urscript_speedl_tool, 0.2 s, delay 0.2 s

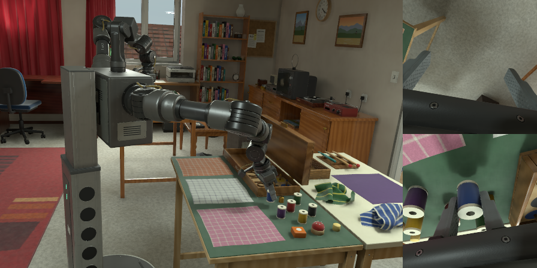R 311 590 1266, 39 92 9, -21 0 98, 31. L -291 324 1961, 0 100 0, -51 0 86, 110. Base. Camera 642, 1 27 96, 100 -5 0

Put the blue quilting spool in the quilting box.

speedl(in_tool([-0.149, 0.125, -0.024, 0.00, 0.00, 0.00]), a=5) # right
rq_move(197) # right
speedl(in_tool([0.000, 0.000, 0.000, 0.00, 0.00, 0.00]), a=5) # left
rq_move(0) # left
set_base([0.000, 0.000, 0.00])
